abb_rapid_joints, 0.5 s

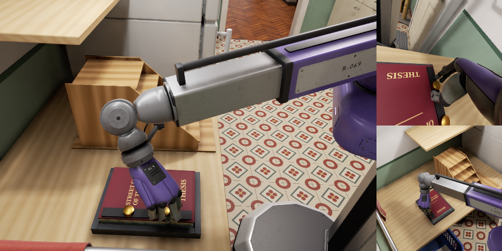R joints -41 80 202 32 -98 -120, 455 464 63, 1 1 -100, -94 34 -1, 31, tips 15 24 122, 24 70 123, 6 70 123, -9 32 78, -19 33 70. Torso joints 699. Base. Camera 288 774 576, 29 -73 -62, -92 -40 4
MoveAbsJ [-40.5,80.5,202.3,31.9,-98.3,-120.0], vmax, fine, tool0;
g_MoveTo 30.8;
Set_thumb [14.9,24.5,122.1];
Set_index [23.8,70.4,123.3];
Set_middle [6.0,70.3,122.8];
Set_ring [-8.7,31.6,77.8];
Set_little [-18.8,32.6,70.5];
Set_torso [698.7];
Set_base [0.0,0.0,0.0];

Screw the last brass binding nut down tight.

MoveAbsJ [-43.9,81.0,240.6,22.0,-110.9,-142.3], vmax, fine, tool0;
g_MoveTo 3.8;
Set_thumb [15.0,33.5,122.1];
Set_index [24.0,62.7,123.2];
Set_middle [6.0,61.1,122.8];
Set_ring [-9.1,31.8,77.3];
Set_little [-17.4,32.4,70.1];
